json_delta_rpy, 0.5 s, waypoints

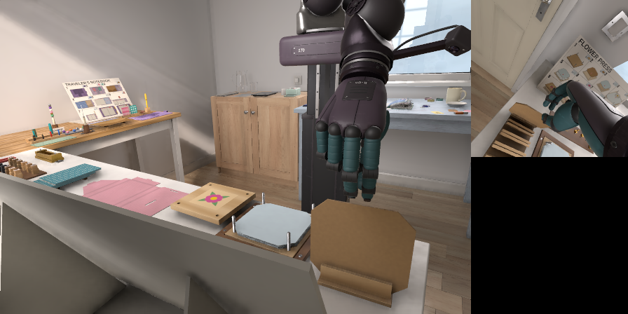R 596 173 168, 0 0 -100, 100 -5 0, 13, tips 15 33 124, 24 60 125, 6 61 125, -10 40 66, -21 39 60. Base. Camera 974 199 331, -83 -46 -31, -46 88 -6

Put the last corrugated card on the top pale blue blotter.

{"arm": {"position": {"x": -3.1, "y": 1.0, "z": -35.4}, "thumb": {"thumb_x": 0.0, "thumb_y": -0.2, "thumb_z": -0.3}, "index": {"index_x": -0.2, "index_y": 0.4, "index_z": -0.2}, "ring": {"ring_x": -0.1, "ring_y": 0.1, "ring_z": -0.5}, "little": {"little_x": 0.5, "little_y": 0.1, "little_z": -0.7}}, "base": {"forward": 0.0, "left": 0.2, "turn_left": 0.0}}
